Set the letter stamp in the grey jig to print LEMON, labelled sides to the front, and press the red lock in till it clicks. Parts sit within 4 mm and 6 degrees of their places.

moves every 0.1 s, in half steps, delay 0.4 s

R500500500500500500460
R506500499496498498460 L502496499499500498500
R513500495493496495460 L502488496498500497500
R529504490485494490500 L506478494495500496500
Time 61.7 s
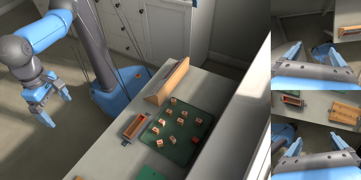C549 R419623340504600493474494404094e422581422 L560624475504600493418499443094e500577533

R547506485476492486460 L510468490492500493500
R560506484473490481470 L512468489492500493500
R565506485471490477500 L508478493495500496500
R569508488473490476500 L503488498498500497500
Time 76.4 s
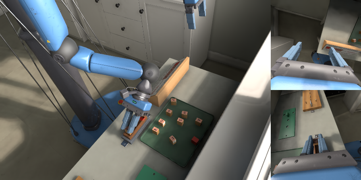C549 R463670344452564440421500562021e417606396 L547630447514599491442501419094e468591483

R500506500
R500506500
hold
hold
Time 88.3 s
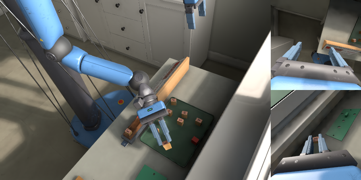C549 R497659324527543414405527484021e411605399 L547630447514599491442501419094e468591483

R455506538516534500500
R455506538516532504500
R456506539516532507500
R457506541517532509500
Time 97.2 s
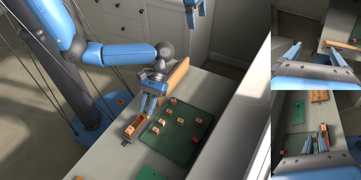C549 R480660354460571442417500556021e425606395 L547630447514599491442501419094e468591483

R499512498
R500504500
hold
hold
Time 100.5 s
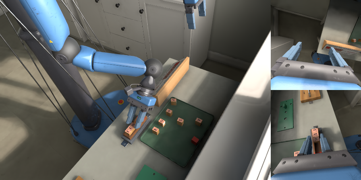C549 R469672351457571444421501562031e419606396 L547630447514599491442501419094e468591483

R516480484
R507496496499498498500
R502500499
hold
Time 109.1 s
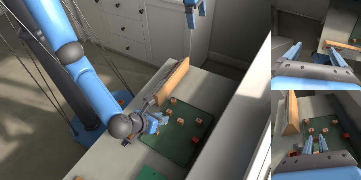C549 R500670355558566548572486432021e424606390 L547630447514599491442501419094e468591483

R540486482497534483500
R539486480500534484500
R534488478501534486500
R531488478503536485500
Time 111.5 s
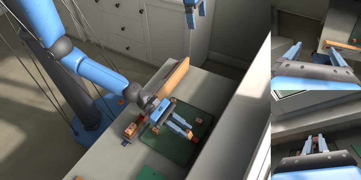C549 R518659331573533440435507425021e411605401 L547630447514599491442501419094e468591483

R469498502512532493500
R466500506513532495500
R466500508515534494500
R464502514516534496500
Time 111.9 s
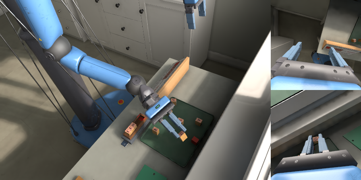C549 R512659330557536426418519446021e410605400 L547630447514599491442501419094e468591483

R463502516516534496500
R463502519514534496500
R461502520515534498500
R460504523516534500500
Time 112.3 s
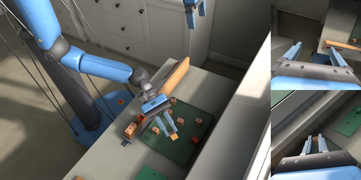C549 R504659332539542418409528470021e409605399 L547630447514599491442501419094e468591483

R460504527514534501500
R458504531515534503500
R456506532516534504500
R459506533515534505500
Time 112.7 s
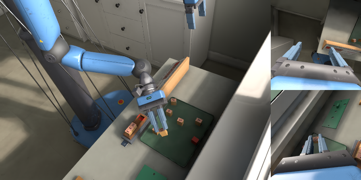C549 R495660336519552416405532498021e409605397 L547630447514599491442501419094e468591483

R458506536514534508500
R459506537515532510500
R461508536514532513500
R461508536512532516500
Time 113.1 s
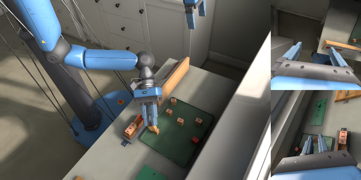C549 R486661343496561421408528526021e411605396 L547630447514599491442501419094e468591483

R463510533511528519500
R474520522509520520500
R487528510505510520500
R495522503502504515500
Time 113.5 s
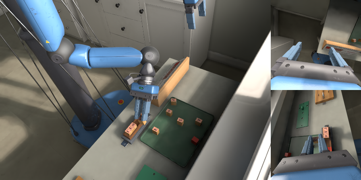C549 R477662352472568432416517551021e414606396 L547630447514599491442501419094e468591483

R498512501502502508500
R498506501
hold
hold
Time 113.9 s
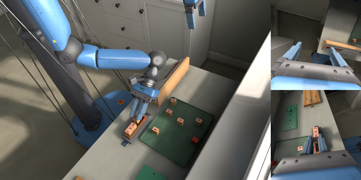C549 R472667356454565440421502562021e422606395 L547630447514599491442501419094e468591483

hold
R501502497498498501500
R500504493
R499504494
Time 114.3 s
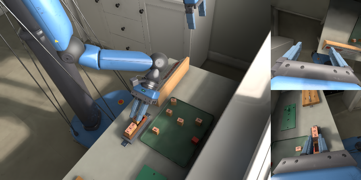C549 R472668356452565441422499562021e424606395 L547630447514599491442501419094e468591483

R498506497
R497508499
R499508498
R499508498
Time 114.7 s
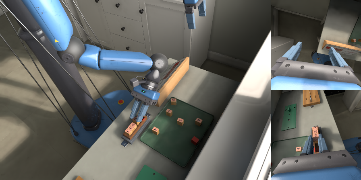C549 R472669355452564440421500562021e424606395 L547630447514599491442501419094e468591483

R499508498
R498508497
R499506498
R500506500
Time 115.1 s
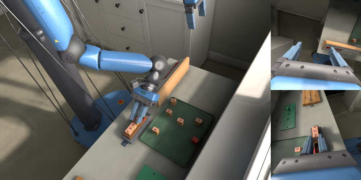C549 R471670355452564440421500562021e424606395 L547630447514599491442501419094e468591483

R500506500
hold
R500504500500500500500
hold
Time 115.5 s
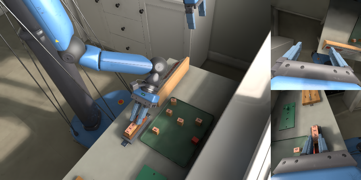C549 R471672354452564440421499562021e425606395 L547630447514599491442501419094e468591483

hold
R499504498502500499510
hold
hold
hold
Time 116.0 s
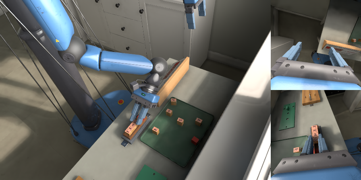C549 R471672354452563439421500562021e425606395 L547630447514599491442501419094e468591483

hold
R502500499
R501494502499500498500
R501488502499500494500
R502472499498500485500
R503450498497500474500
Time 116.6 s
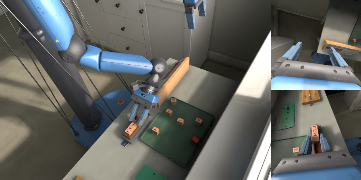C549 R471673354452564440421500562031e425606395 L547630447514599491442501419094e468591483

R512452493496492472503
R529478483494478481500
R543496475489470488500
R547502473486466492500
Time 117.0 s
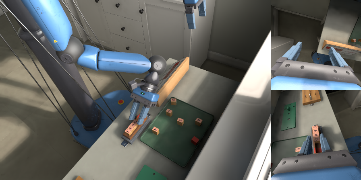C549 R472671354455565439421503562031e422606395 L547630447514599491442501419094e468591483

R550500474487464494500
R549500477487464494500
R537500484490474494500
R518500495496488498500
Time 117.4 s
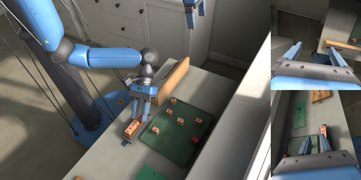C549 R477664351476568431416520550034e414606396 L547630447514599491442501419094e468591483

R504498500
hold
hold
R520500491495484499500
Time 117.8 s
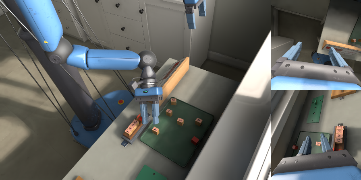C549 R488664346497562422407528526034e412605396 L547630447514599491442501419094e468591483

R542500485489470497500
R548498484486466496500
R551498485486464499500
R551498489486464499500
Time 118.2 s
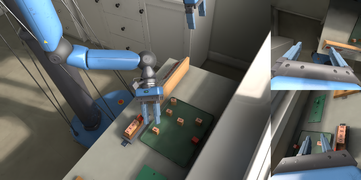C549 R488664346498562422407528525034e412605396 L547630447514599491442501419094e468591483

R552498493487466501500
R549498497487466501500
R547498498487464501500
R547498501488464503500
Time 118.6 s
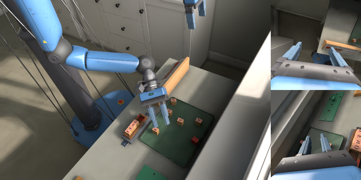C549 R499664342519555418405530498034e412605396 L547630447514599491442501419094e468591483

R546498504488464503500
R543498507488466503500
R543500510487466505500
R542500513487464505500
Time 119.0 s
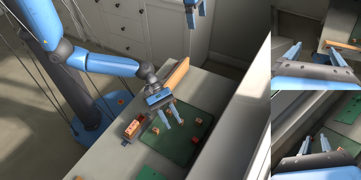C549 R510663341540546421409528470034e413605396 L547630447514599491442501419094e468591483

R539500517489464504500
R536498519489466504500
R534500520487466505500
R534500522487466505500
